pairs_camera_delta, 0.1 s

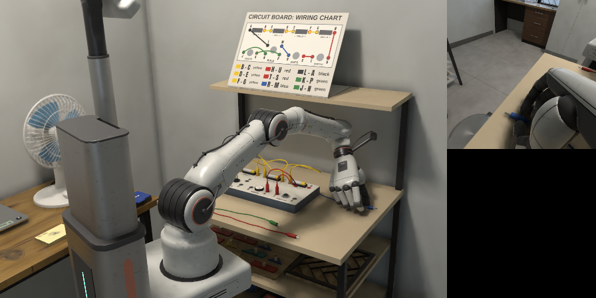R 484 204 1645, 44 89 12, -43 33 -84, 8, tips 24 46 154, 25 88 156, 9 61 105, -14 57 94, -30 56 85. Camera 1519, -5 -94 -34

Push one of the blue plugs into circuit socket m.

position x=+0 y=+4 z=+1 rotation rx=+0.1 ry=-0.1 rz=+0.0 grip=+1 thumb thumb_x=+0 thumb_y=+0 thumb_z=+0 index index_x=+0 index_y=-1 index_z=+0 middle middle_x=+0 middle_y=+0 middle_z=+0 ring ring_x=+0 ring_y=+0 ring_z=+0 little little_x=+0 little_y=+0 little_z=+0
